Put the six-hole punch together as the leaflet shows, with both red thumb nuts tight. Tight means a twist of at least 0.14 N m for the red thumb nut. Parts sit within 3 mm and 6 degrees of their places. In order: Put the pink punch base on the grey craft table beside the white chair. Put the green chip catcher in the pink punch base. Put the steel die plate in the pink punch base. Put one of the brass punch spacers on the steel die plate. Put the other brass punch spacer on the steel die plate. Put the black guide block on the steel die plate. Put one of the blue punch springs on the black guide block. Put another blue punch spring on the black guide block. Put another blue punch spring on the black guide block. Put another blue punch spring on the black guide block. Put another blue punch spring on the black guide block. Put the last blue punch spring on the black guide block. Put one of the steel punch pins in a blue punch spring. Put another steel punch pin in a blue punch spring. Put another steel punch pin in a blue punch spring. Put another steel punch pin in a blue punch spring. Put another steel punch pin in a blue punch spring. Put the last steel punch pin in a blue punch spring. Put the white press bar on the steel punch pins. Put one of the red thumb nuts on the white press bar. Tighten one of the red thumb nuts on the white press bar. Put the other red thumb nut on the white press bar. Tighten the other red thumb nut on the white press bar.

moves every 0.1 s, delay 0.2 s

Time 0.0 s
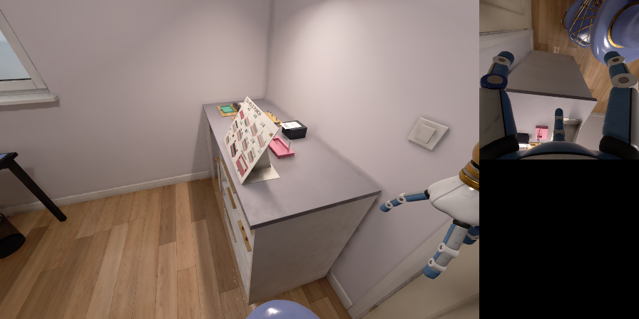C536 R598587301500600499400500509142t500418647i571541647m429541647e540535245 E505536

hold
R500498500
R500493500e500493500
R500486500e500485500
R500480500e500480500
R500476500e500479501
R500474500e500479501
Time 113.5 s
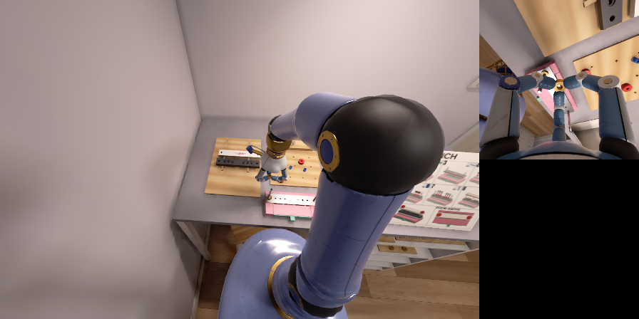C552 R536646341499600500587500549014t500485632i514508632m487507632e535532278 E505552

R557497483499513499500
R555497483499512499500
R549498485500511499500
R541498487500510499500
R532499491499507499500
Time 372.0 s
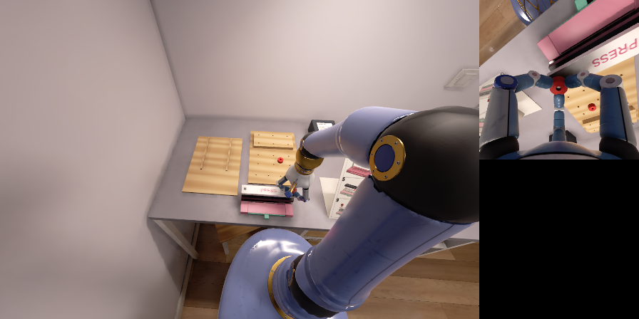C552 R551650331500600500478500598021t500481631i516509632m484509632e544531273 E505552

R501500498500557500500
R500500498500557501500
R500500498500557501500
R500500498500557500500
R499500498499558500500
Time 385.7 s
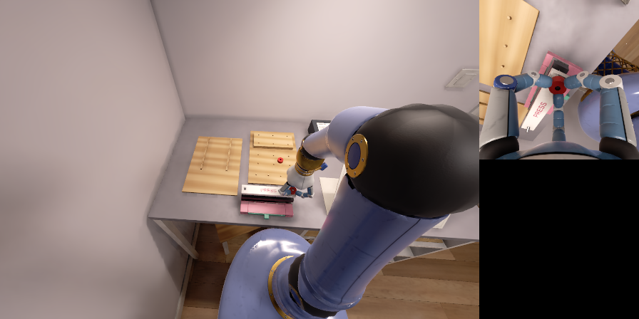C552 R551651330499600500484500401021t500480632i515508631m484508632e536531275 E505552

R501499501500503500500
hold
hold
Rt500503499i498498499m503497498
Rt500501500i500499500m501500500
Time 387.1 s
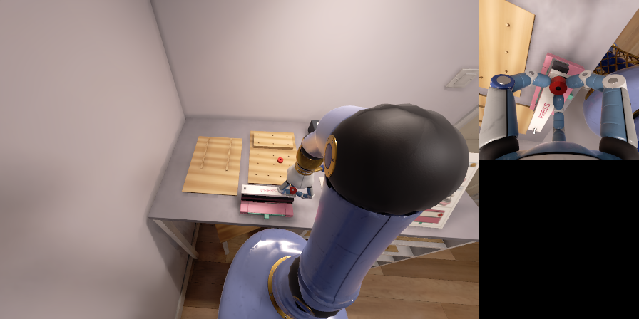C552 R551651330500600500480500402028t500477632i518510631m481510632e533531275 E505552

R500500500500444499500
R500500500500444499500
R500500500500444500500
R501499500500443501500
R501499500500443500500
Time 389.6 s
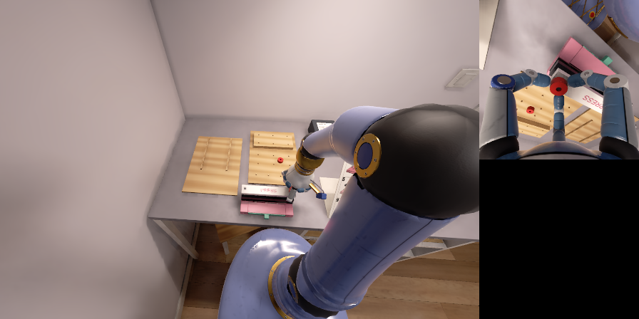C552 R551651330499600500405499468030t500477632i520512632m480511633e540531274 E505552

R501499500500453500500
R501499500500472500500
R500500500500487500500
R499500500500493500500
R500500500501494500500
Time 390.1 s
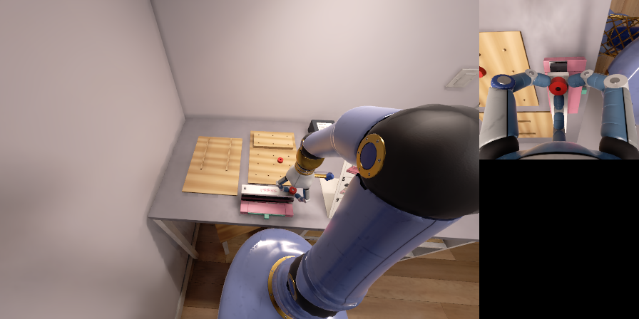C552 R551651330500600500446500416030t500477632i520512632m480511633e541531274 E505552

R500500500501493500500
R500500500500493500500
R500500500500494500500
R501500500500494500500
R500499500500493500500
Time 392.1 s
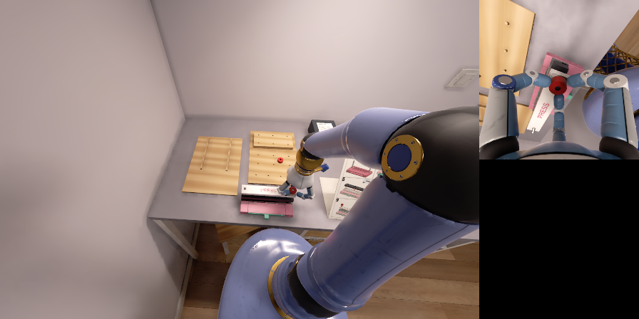C552 R551651330500600500481500402026t500479633i518511632m482511633e547531273 E505552

Ri496498501m501500500
Rt500501499i499499499m502499499
Rt500505498i497498497m504498497
Rt500506497i496497496m506497496
R500500500500505500500
R500500500500525500500t500505498i495496497m506496497
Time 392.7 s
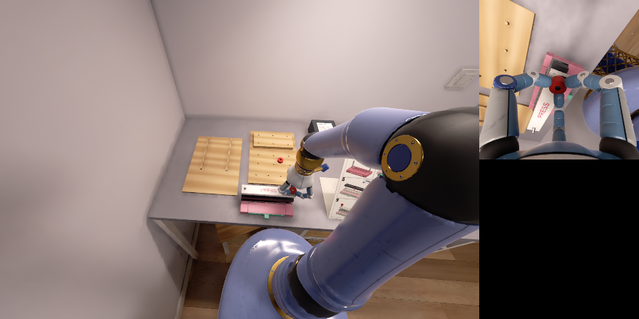C552 R551651330500600500480500402022t500480633i516509632m484509632e547531273 E505552

R500500500500546500500
R500499500500555500500i494496496m506495496
R500500500500556500500t500506497
R500500500499557501500m506494496
R501500500499557501500
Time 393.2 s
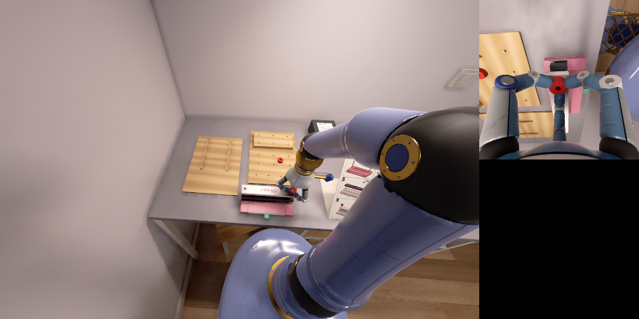C552 R551651330500600500424500435021t500480633i515509632m485510632e546531273 E505552

R501500499499556500500
R501500499500557500500
R501500499500557500500
R501500499499556500500
R501500499499556501500
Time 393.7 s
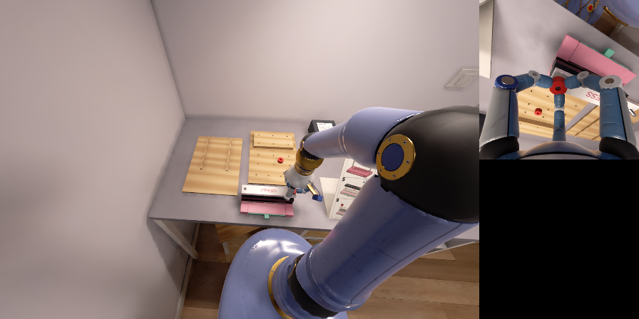C552 R551651330500600501406500535021t500481632i515509632m484510633e545531273 E505552

R501500498499557501500
R501500498499556500500
R500500498499556500500
R500500498500556500500t500504498m506492495
R500500498500556501500
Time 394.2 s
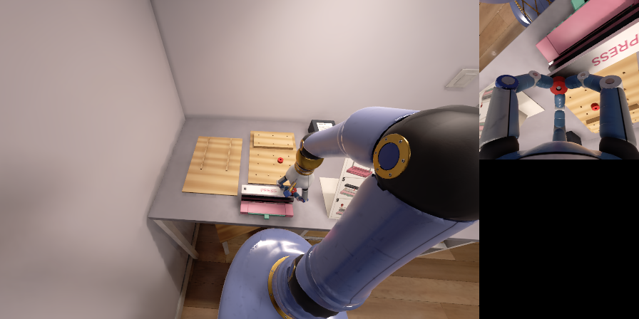C552 R551651330500600500483500599021t500482632i516510632m485510633e545531273 E505552

R500500498500557501500
R500500498500557500500
R500500498499556500500
R500500498499556501500
R499500498500556500500
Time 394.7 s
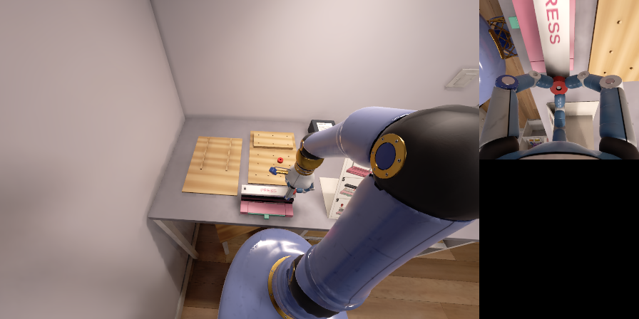C552 R551651331500600500578500563021t500481632i516509632m485510632e544531274 E505552

R499500498500556500500
R499500499500556500500
R499500499500556500500i493496495m504492496
R499500499500557500500
R499500499499556500500
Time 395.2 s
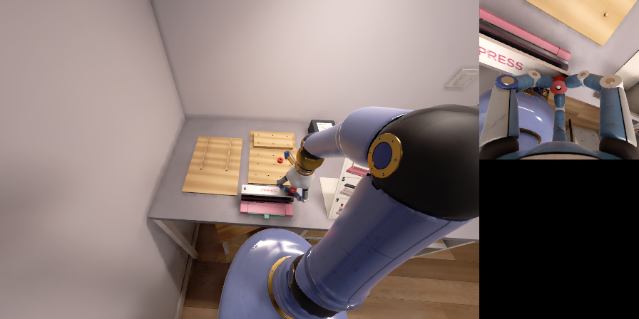C552 R551651330500600500594500465021t500481633i516509632m485509632e543531274 E505552

R499500499499556500500
R499500500500552500500
R499500500500535500500
R499500500500517500500
R500500500500510500500
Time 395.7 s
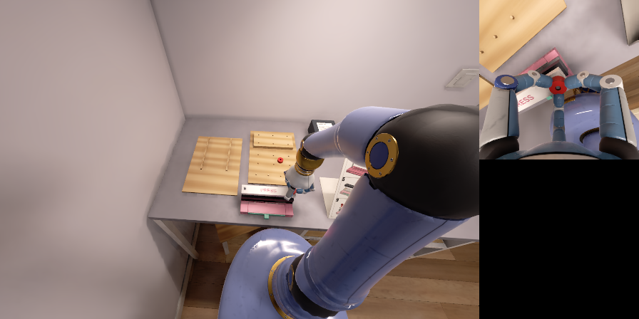C552 R551651330500600500522500402021t500480633i516509632m485508632e543531274 E505552

R500500500500508500500
R500500500500508500500
R500500500500508500500
R500500500500508499500
R500500500499509499500e490500502
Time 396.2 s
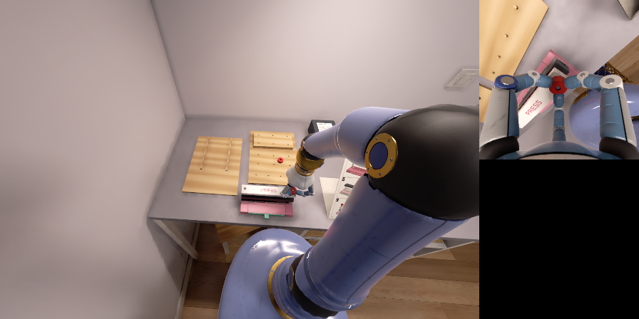C552 R551651330499600500503500400021t500480633i515509631m484508632e543531274 E505552

R500500500499509500500e484501503
R500500500500509500500i496496497m505495496e482501503
R500500500500509500500t500504498i496497498m504496497e482501502
R500500501500509499500t500505498m504495497e483501503
R501499501500508499500i496497497e485501502
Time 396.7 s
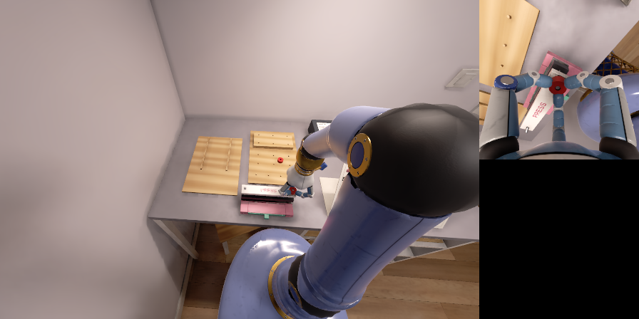C552 R551651330499600500487500401021t500480633i515508631m484508632e536531275 E505552

Rt500506497i495496496m505494496
hold
hold
Rt500504498i496497498m504496497
Rt500501499i499499499m501499499
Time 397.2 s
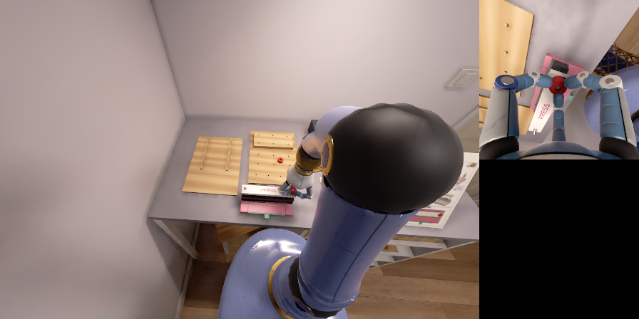C552 R551651330500600500478500402024t500479633i516510632m483509633e532532275 E505552

Rt500499500i501500500m499500500
Rt500498500i501500500m499500500
Rt500498500i502501500m498500500
Rt500497500i502501500m498501500
Rt500498500i503501500m498501500
Rm498501500
hold
Ri501501500
R500500500500495500500m500501500
R500500500500475500500
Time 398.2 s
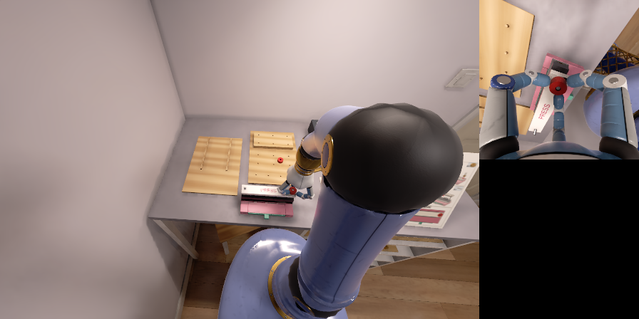C552 R551651330500600500478500402030t500476633i519511632m480511633e532532275 E505552

R500500500500454500500
R500500500500445500500
R500500500500443500500
R500499500500444500500
R500499500501444500500
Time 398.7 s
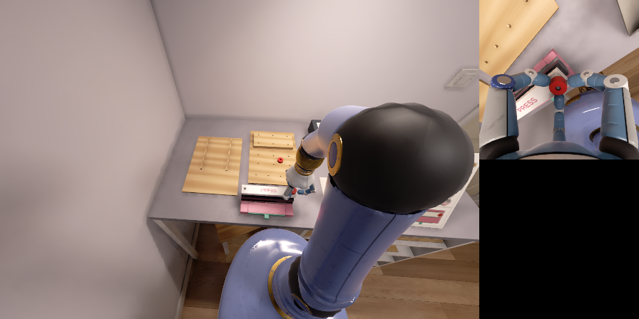C552 R551651330500600500543500410030t500476633i520512632m480512633e535531275 E505552

R500500500501443500500
R500500500500443500500
R500500500500443500500
R500500500500444500500
R500500499500444500500
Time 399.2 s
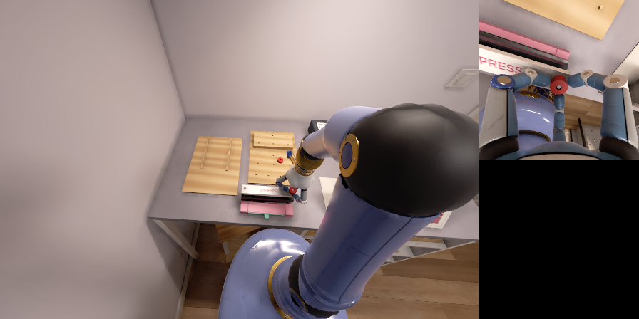C552 R551651330500600500600500504030t500476633i520512632m480512633e537531274 E505552

R500500500500444500500
R501500500500444500500
R501500500500444499500
R500500500500445500500
R499500500500445500500
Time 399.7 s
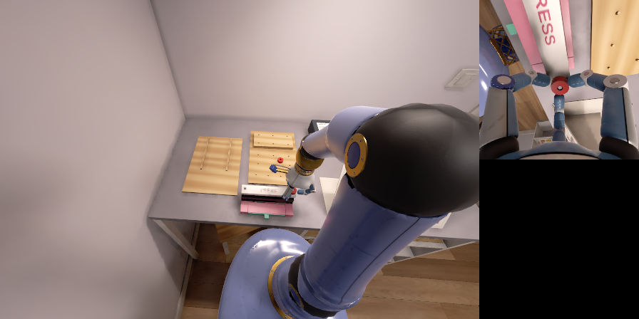C552 R551651330500600500555500584030t500476633i520512632m480512633e538531274 E505552

R500500500500443500500
R500499500500443500500
R500499500500444500500
R500500500500444500500
R500500500500444500500
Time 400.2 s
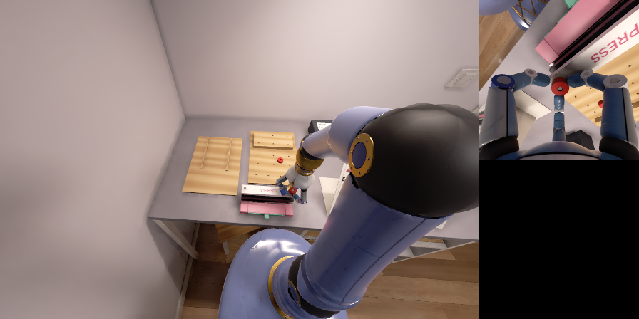C552 R551651330500600500455500589030t500476633i520512632m480512633e539531274 E505552

R500500500501443500500
R500500500501444500500
R500500500500444499500
R500500500500444499500
R500500500500444500500
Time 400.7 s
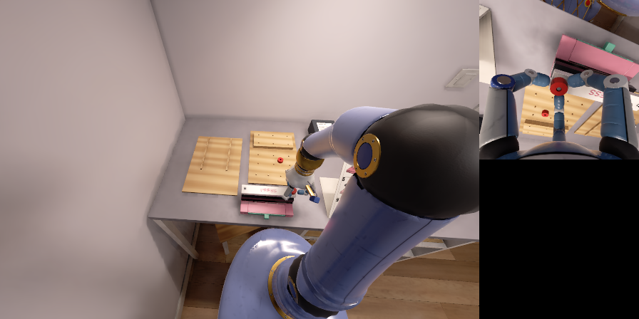C552 R551651330500600500400500505030t500476633i520512632m480512633e540531274 E505552

R500499500500444500500
R500499500500448500500
R500500500501466500500
R500500500501483500500
R501500500500491500500
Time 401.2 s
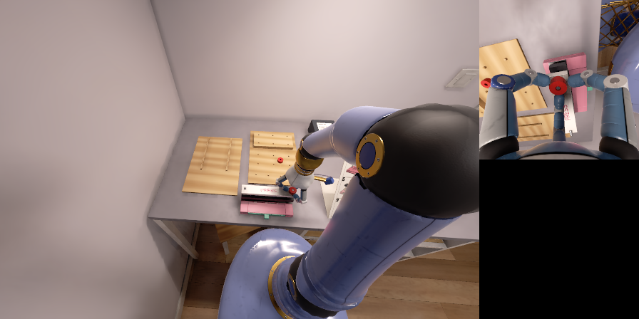C552 R551651330500600500440500420030t500476633i520512632m480512633e541531274 E505552

R501500500500493500500
R500500500500493500500
R500500500500493500500
R500500500500493500500
R500500500500493500500
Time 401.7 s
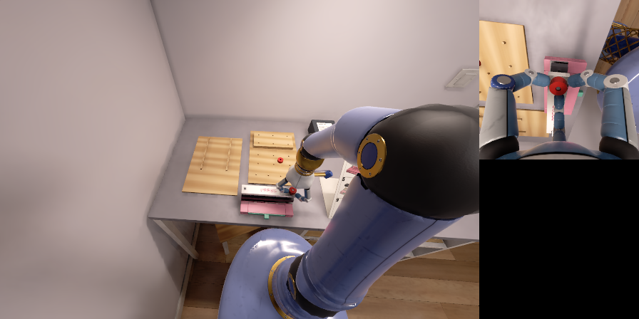C552 R551651330500600500455500411030t500476633i520512632m480512633e541531274 E505552

R500499500500493500500
R500499500500493500500
R500500500500493500500
R500501500500493500500e504500500
R500500500500493500500e509500499
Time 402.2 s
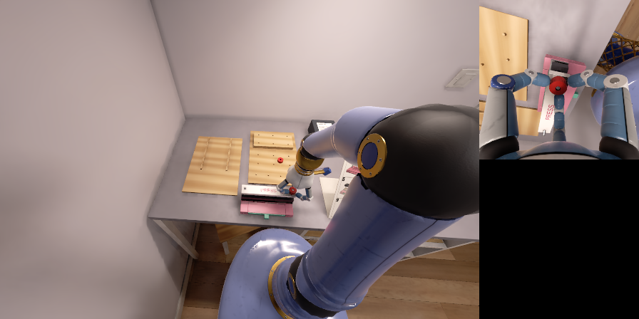C552 R551651330500600500467500406030t500476633i520512632m480512633e541531274 E505552

R500500500500493500500e512500498
R500499500500493500500e513500498
R500499500500495501500
hold
R499500500
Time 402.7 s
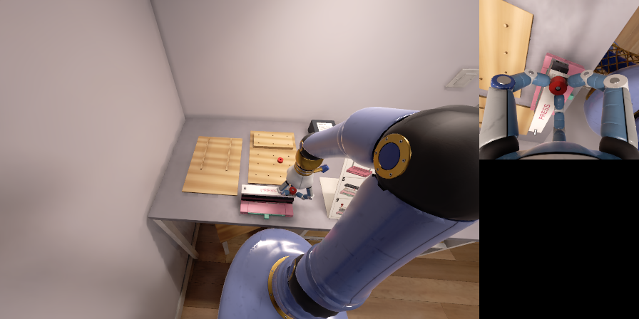C552 R551651330500600500480500402030t500476633i520512632m480512633e546531273 E505552

hold
Rt500502500i499499501m502499500
Rt500506500i496498501m505497500
Ri496497500
Rt500502500i495497500m505497500
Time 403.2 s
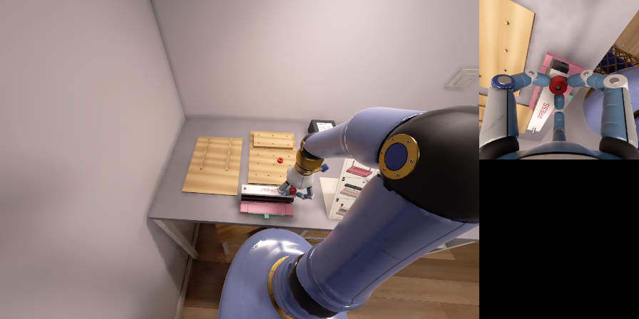C552 R551651330499600500480500402027t500478633i519511633m482511633e546531273 E505552

Rt500499499i499499499m501499499
Rt500503498i496497497m505497497
Rt500507496i492495494m509495494
Rt500510495i488493492m512493492
R500500500500501500500m511493492
R500500500500516500500t500508495
R500500500500534500500
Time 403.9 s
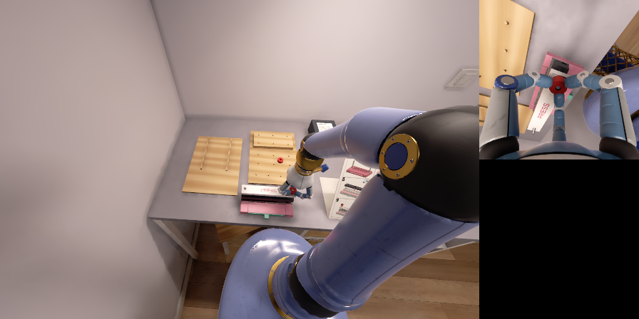C552 R551651330499600500480500402020t500480632i515509632m485509633e546531273 E505552

R500499500500544500500i489494493
R500499500500547500500
R501500500499547500500
R501500499499547500500
R501500499500547500500
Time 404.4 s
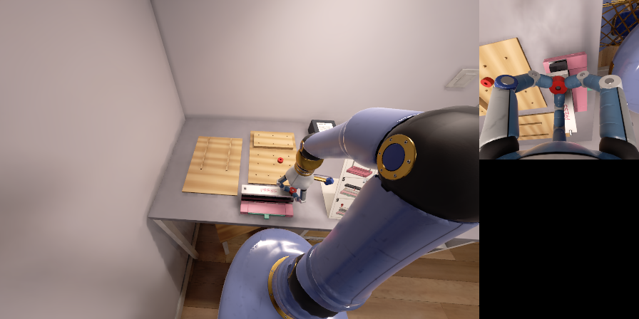C552 R551651330500600500413500451020t500481632i515509632m485509633e546531273 E505552

R501500499500547500500
R501500499499547500500
R501500499499548500500
R501500498500547500500
R501500498500547501500
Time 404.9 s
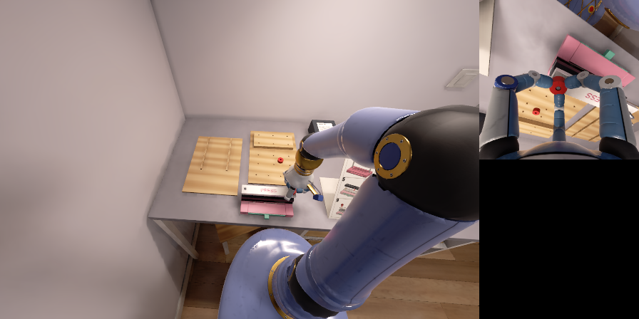C552 R551651330500600500404500528020t500481632i515509632m485509633e545531273 E505552

R501500498499547501500
R501500498499547501500
R501500498499548500500t500507496m511491491
R500500498499547500500
R500500498500547500500
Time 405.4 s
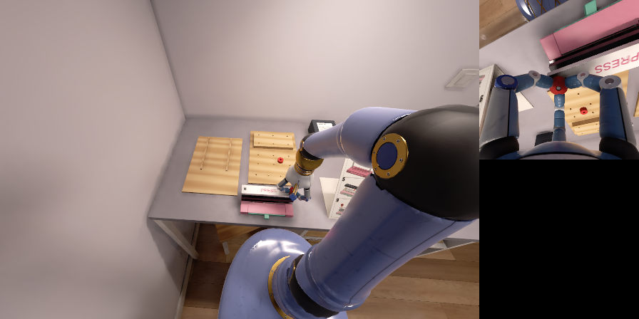C552 R551651331500600500460500592020t500481632i515510632m485510633e544531274 E505552

R500500497500547501500
R500500497500547501500
R500500498499547501500
R500500497499547500500
R500500498499547500500
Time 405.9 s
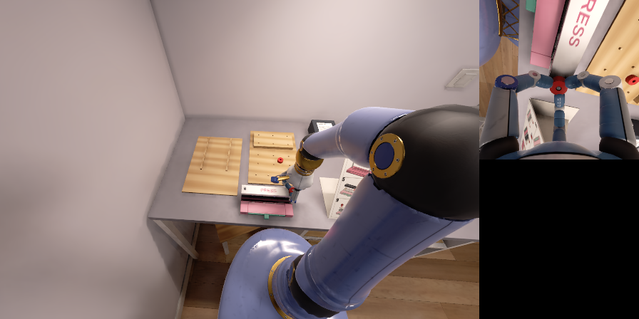C552 R551651331500600500545500589020t500481632i515510632m485510632e544531274 E505552

R499500498500547500500
R499500498500547500500
R499500498500546501500
R499500498500547501500
R499500498500547500500
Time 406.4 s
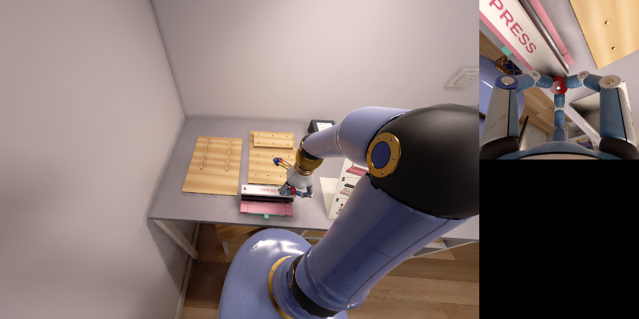C552 R551651331500600500598500522020t500481632i516509632m485510632e543531274 E505552

R499500498499547500500
R499500499499546500500
R499500499500547500500
R499500499500547500500
R499500499500547501500
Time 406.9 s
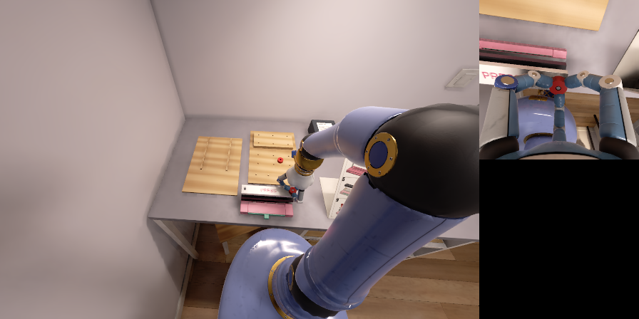C552 R551652330500600500579500439020t500481632i516509632m485509632e543531274 E505552

R499500500500547501500i489493492m510491492
R499500500500546500500
R499500500500534500500
R500500500500518500500
R500500500500510500500
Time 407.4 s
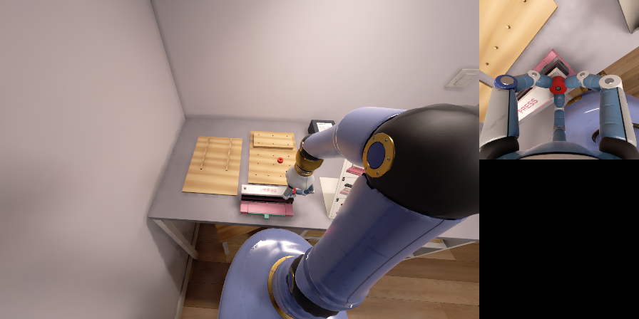C552 R551652330500600500511501401020t500480632i516509632m485509632e542531274 E505552

R500500500499507500500
R500500500499507500500
R500500500500508500500e492500501
R500500500500508500500e486500502
R500500500500508500500e484501502
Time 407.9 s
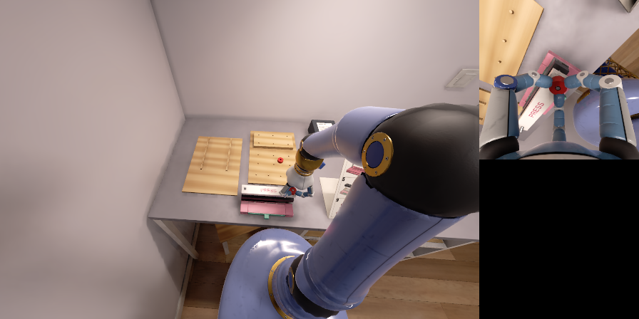C552 R551652330500600500493500400020t500480632i515508632m485508632e541531274 E505552

R501500500500508499500e485501502
R501500501500507499500e485501502
R501500501500508500500e486501502
R501499501501508500500e486501502
Ri490494493m510490492
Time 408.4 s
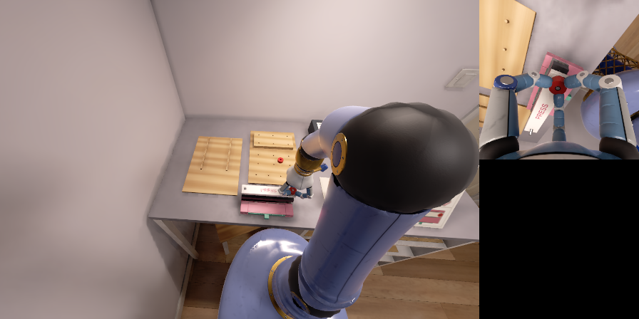C552 R551652330500600500480500402020t500480632i515508632m485509632e534531276 E505552

hold
R500500500
hold
hold
hold
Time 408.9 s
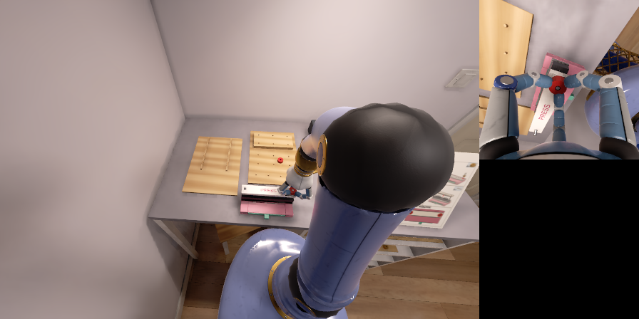C552 R550652330500600500477500403020t500480632i516508632m485508632e531532276 E505552

hold
Rt500507496i491495494m508492493
Rt500503499i496498498m503496498
Rt500499500i501500500m499500500
Rt500499500
Rt500498500i501501500m498501500
Rt500498500i502501500m498501500
Rt500497500i503501500m497501500
Rt500498500m498501500
Rt500500499i502502500m498502500
Rt500501500
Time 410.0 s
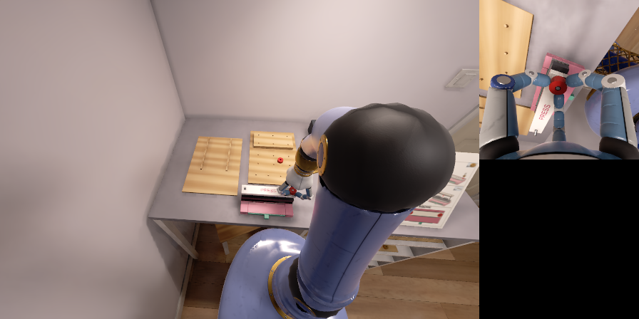C552 R551652330500600500477500403030t500476632i520511633m481511633e531532276 E505552

R501499500500498500500m499501500
R501498500500482500500
R501498500499462500500
R501499501499451500500
R500499501500448500500
R500499500501448500500
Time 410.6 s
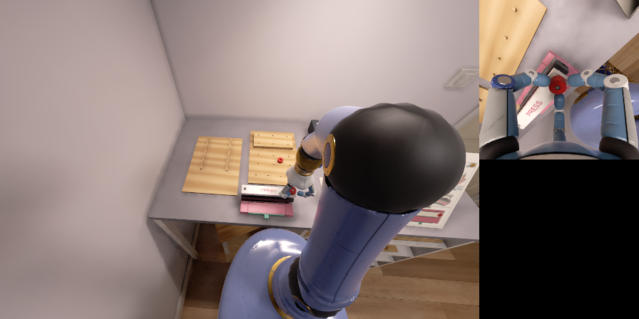C552 R551651330500600499523500403030t500477633i520511633m480512633e533532276 E505552

R500500499500448500500
R500500500500448500500
R500500501500448500500
R500500500500448500500
R500500500500448500500
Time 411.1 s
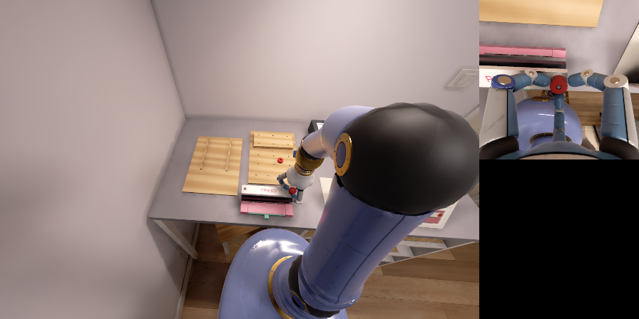C552 R551651330500600500594500465030t500477633i520511633m480512633e536531275 E505552

R500500500500447500500
R500500500500448500500
R500500500500448500500
R500499500500448500500
R500499500500465500500
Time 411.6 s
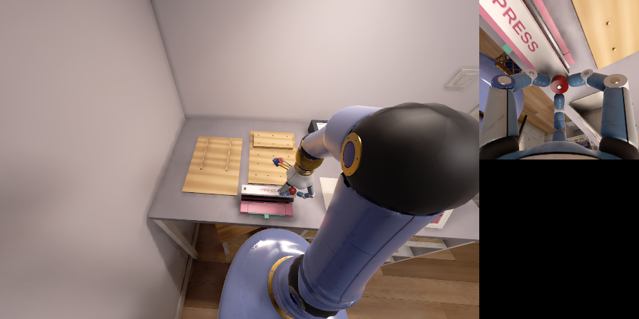C552 R551651330500600500582500558030t500477633i520511633m480512633e537531275 E505552

R500500500500486500500
hold
hold
Rt500502500i498499500m502499500
Rt500505500i495498500m504497500
Rt500505500m504497500
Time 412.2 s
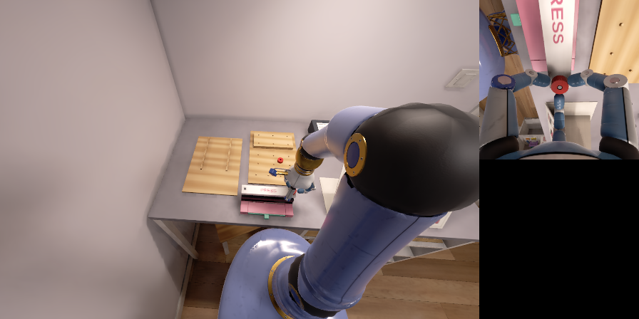C552 R551651330500600500559500581028t500478633i519511633m481511633e538531275 E505552

Rt500504500i495498500m505497500
Rt500499500i500500499m502499500
Rt500502498i495497497m504498497
Rt500506495i490494493m509495493
R500500499500505500500t500507496i489494493m509495493
R500500499500510500500t500505497i491495494m508496495
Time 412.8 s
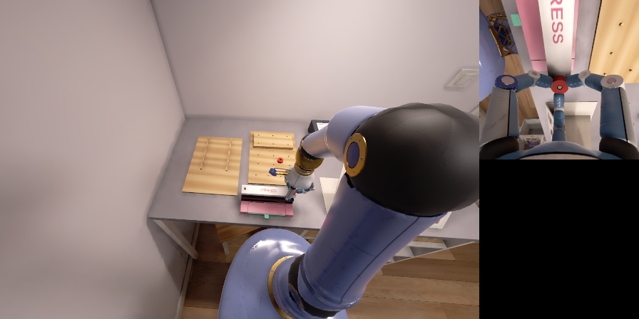C552 R551651330500600500559500580021t500481632i517510633m485509632e538531275 E505552

R500500499500513501500t500505497i490495494m508495494
R501499499500513501500t500506497i488495493m509494494
R501499499500513500500t500507496i487494492m510493493
R500500499500514499500i486495491
R500500500500514500500i485495491m510492492
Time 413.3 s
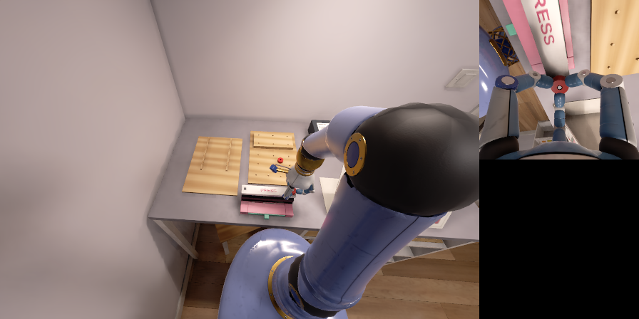C552 R551651330499600500575500566021t500482632i518508632m486510632e538531274 E505552

R500499499500513500500m509491493
R501499499500511500500
R500500499500507500500
R500500499499505500500i484498491
R500500499499505500500
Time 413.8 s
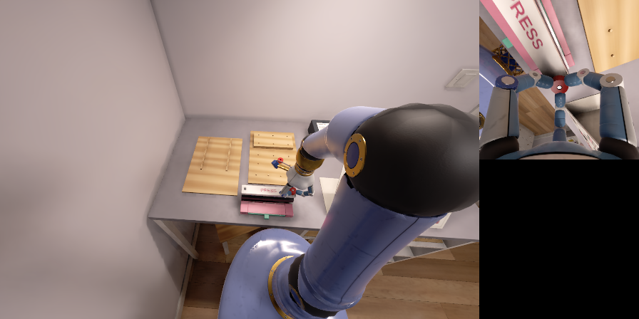C552 R551651330500600500587500549021t500482632i519507632m486510632e538531274 E505552

R500500499500505500500
R500499499500505500500
R500500499500505500500i483499491m508489493
R500500499500505500500
R501500499500505500500
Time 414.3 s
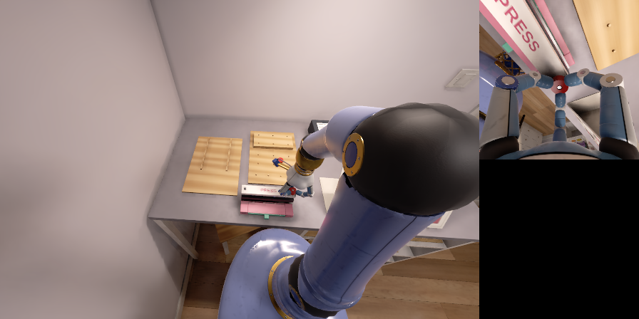C552 R551651330500600500591500542021t500482632i518507632m486511632e538531274 E505552

R500500500500499500500
hold
Ri483500491m508488492
hold
hold
